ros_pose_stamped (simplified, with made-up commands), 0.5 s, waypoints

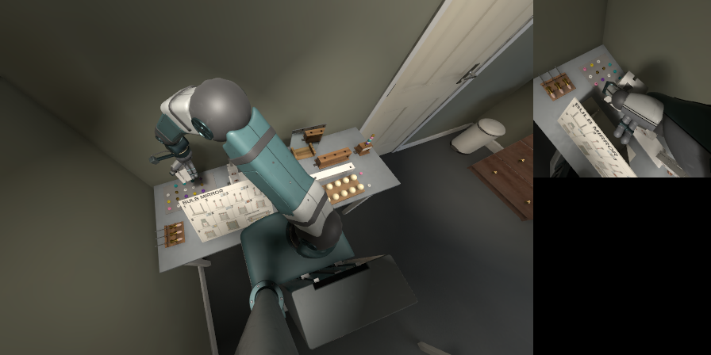R 428 334 364, -60 -13 -79, 78 16 -61, 0, tips 81 72 74, 20 41 113, 5 40 110. Base. Head -18 62. Camera 1 153 1028, 45 -14 -88, -31 -95 0
pose: {position: {x: 0.4284, y: 0.3344, z: 0.3642}, orientation: {x: -0.599, y: -0.733, z: 0.252, w: 0.202}}
gripper: {position: 0.0000}
thumb: {thumb_x: 0.0810, thumb_y: 0.0717, thumb_z: 0.0743}
index: {index_x: 0.0202, index_y: 0.0413, index_z: 0.1126}
middle: {middle_x: 0.0051, middle_y: 0.0396, middle_z: 0.1097}
base: {forward: 0.0000, left: 0.0000, turn_left: 0.000}
head: {pan: -0.312, tilt: 1.082}

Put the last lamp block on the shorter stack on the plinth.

pose: {position: {x: 0.4308, y: 0.3230, z: 0.3709}, orientation: {x: -0.660, y: -0.677, z: 0.239, w: 0.221}}
gripper: {position: 0.0005}
thumb: {thumb_x: 0.0551, thumb_y: 0.0844, thumb_z: 0.0718}
index: {index_x: 0.0200, index_y: 0.0401, index_z: 0.1123}
middle: {middle_x: 0.0050, middle_y: 0.0395, middle_z: 0.1097}
